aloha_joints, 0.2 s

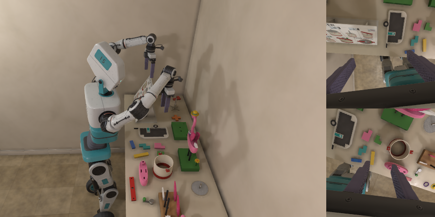R joints 152 37 -117 79 -45 113 -140, 396 -252 468, -1 1 -100, 0 -100 -1, 52. L joints 159 12 -135 60 156 -110 32, 413 152 516, 0 0 -100, 0 -100 0, 128. Torso joints 398. Base. Camera -132 -1407 1343, 34 75 -57, 93 -34 11
[2.769, 0.202, -2.364, 1.043, 2.714, -1.926, 0.555, 1.00, 2.652, 0.649, -2.041, 1.377, -0.790, 1.973, -2.452, 0.41, 0.398, 0.000, 0.000, 0.000]

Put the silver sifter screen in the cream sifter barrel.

[2.770, 0.204, -2.364, 1.047, 2.714, -1.924, 0.556, 1.00, 2.629, 0.695, -2.070, 1.291, -0.889, 2.005, -2.575, 0.41, 0.399, 0.000, 0.000, 0.000]
